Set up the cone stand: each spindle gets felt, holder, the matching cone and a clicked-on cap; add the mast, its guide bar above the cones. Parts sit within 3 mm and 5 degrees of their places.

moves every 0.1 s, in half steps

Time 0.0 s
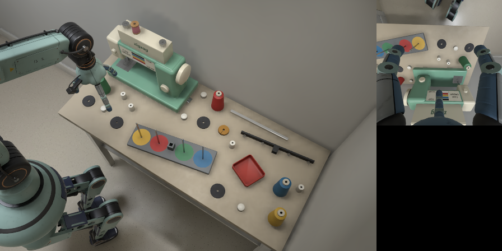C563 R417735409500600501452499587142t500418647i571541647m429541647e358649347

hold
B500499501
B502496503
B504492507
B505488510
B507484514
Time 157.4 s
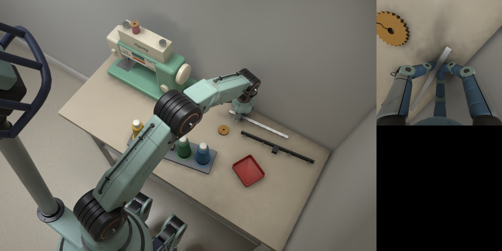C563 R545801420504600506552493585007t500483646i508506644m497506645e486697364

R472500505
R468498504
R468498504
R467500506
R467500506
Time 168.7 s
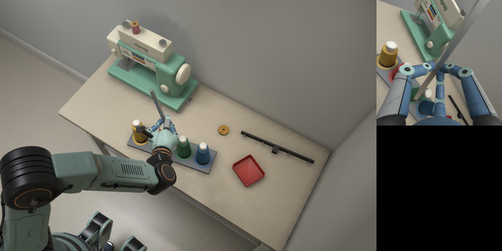C563 R475744381505536593598478503006t500484645i505506644m495506643e415657305

R497506497542540518500
R499514497542538518500
R499538502541534515500
R500560504537528511500
R500564504522516505500
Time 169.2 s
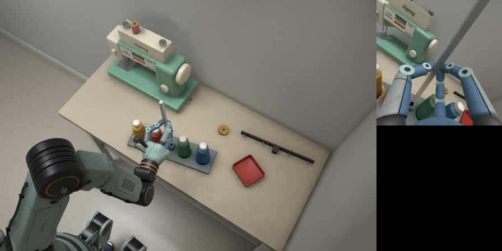C563 R475751381533504594594498467006t500484645i505506644m495506643e426666314

R499554502
R500530500503502499500
hold
hold
hold
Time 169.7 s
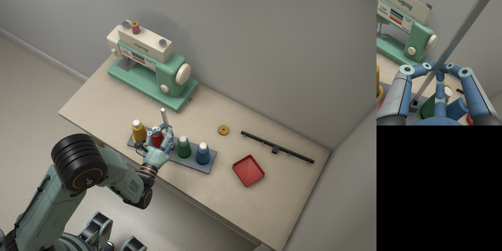C563 R475759381536500593593500464006t500484645i505506644m495506643e433673319

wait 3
R502500501
hold
R500500500
hold
hold
R502508494497498501500
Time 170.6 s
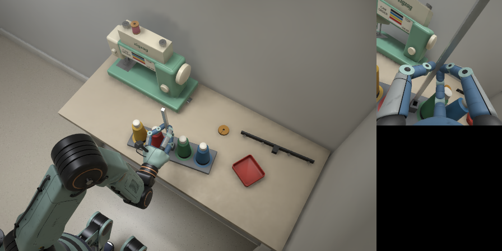C563 R475759381536500593593500464006t500484645i505506644m495506643e433673319

R505514489495496502500
R505510489
hold
R500500500
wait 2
R501506503
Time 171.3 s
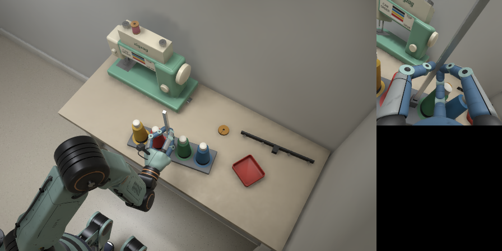C563 R475761380535502594594500465006t500484645i505506644m495506643e434674318

R503510503
R501512503
R500512500
hold
R500502500
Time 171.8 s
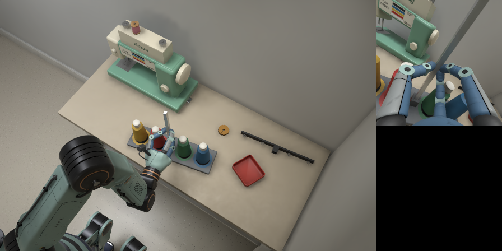C563 R476763380535502594594500465006t500484645i505506644m495506643e436676320

hold
hold
R500512500
R500524500
R502530501
R500526500
